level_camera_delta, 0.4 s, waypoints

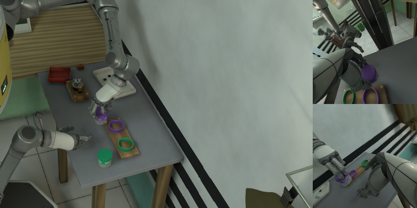R -148 1279 1198, 40 44 80, 90 0 -44, 44, tips 12 9 134, 16 93 136, 7 47 80, -11 43 71. L -76 1263 1305, 0 100 1, 72 0 70, 47, tips 13 -18 134, 27 -83 135, 7 -80 135, -11 -46 60. Camera 2162, 8 67 74, 99 -12 0

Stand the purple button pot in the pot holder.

R483477424500500500501t500500500m500500500r500501499 L543498504500420499485t501458486i496524495m500520494r500500500
